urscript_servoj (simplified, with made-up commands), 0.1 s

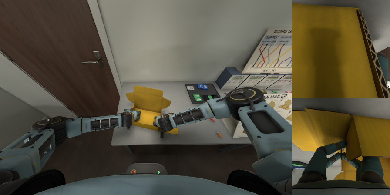R joints 77 27 -126 108 30 -64 26, 428 -106 796, 47 -4 -88, 10 99 1, 0, tips 18 7 122, 19 20 130, -19 7 124, -19 -7 124. L joints 47 33 -93 94 8 -59 -11, 499 100 779, 62 -4 -79, 15 99 7, 3, tips 19 15 108, 19 -5 103, -19 -5 107, -19 14 108. Torso joints 760. Base. Head 0 52. Camera 126 -1 1453, 62 0 -79, 0 -100 0
right: servoj([1.3434, 0.4688, -2.2072, 1.8781, 0.5269, -1.1123, 0.4520])
right: rq_move(255)
right: set_thumb([0.018, 0.007, 0.122])
right: set_index([0.019, 0.020, 0.130])
right: set_middle([-0.019, 0.007, 0.124])
right: set_ring([-0.019, -0.007, 0.124])
left: servoj([0.8245, 0.5781, -1.6270, 1.6492, 0.1454, -1.0300, -0.1835])
left: rq_move(248)
left: set_thumb([0.019, 0.015, 0.108])
left: set_index([0.019, -0.005, 0.103])
left: set_middle([-0.019, -0.005, 0.107])
left: set_ring([-0.019, 0.014, 0.108])
set_torso([0.760])
set_base([0.000, 0.000, 0.0000])
set_head([0.0014, 0.9063])

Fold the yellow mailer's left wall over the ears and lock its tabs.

right: servoj([1.3336, 0.4563, -2.2118, 1.8565, 0.5250, -1.1128, 0.4497])
right: set_thumb([0.018, 0.019, 0.113])
right: set_index([0.019, 0.000, 0.122])
right: set_middle([-0.019, -0.003, 0.119])
right: set_ring([-0.019, 0.003, 0.119])
left: servoj([0.8175, 0.6141, -1.6244, 1.6636, 0.1182, -0.9503, -0.1705])
left: rq_move(255)
left: set_thumb([0.019, 0.004, 0.100])
left: set_index([0.019, 0.000, 0.100])
left: set_middle([-0.019, 0.006, 0.096])
left: set_ring([-0.019, 0.001, 0.097])
set_base([0.000, 0.000, 0.0004])
set_head([0.0027, 0.9063])
